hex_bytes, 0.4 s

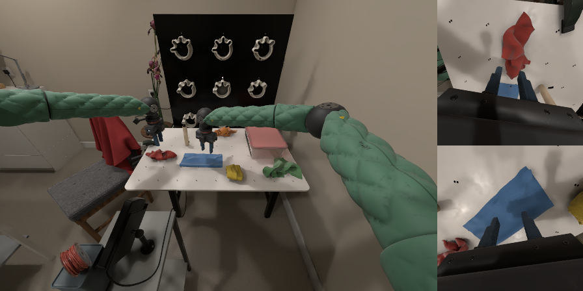R -65 563 714, 0 100 0, 86 0 -51, 45. L -329 509 716, 1 100 0, 15 0 99, 33. Base. Head 2 36. Camera 637, 0 60 80, 100 0 0

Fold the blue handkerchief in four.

73472A8367F67FF4B98F899F7C37D6804808860B41800800800800800
